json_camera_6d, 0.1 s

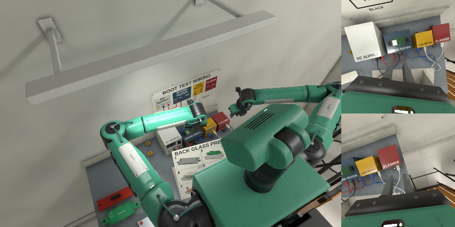R 379 9 1176, -4 43 90, 95 -28 17, 27. L 128 82 1082, 3 42 91, 100 -9 0, 25. Base. Camera 1108, -5 -64 -77
{"right": {"position": [0.379, 0.009, 1.176], "rotation": [-0.322, -0.858, 0.400, 0.946, -0.275, 0.171], "gripper": 0.027}, "left": {"position": [0.128, 0.082, 1.082], "rotation": [-0.084, -0.902, 0.423, 0.996, -0.091, 0.004], "gripper": 0.025}, "base": [0.000, 0.000, 0.000]}

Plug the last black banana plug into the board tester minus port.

{"right": {"position": [0.379, 0.009, 1.176], "rotation": [-0.322, -0.858, 0.400, 0.946, -0.276, 0.170], "gripper": 0.027}, "left": {"position": [0.124, 0.067, 1.063], "rotation": [-0.041, -0.909, 0.416, 0.998, -0.058, -0.027], "gripper": 0.025}, "base": [0.000, 0.000, 0.000]}
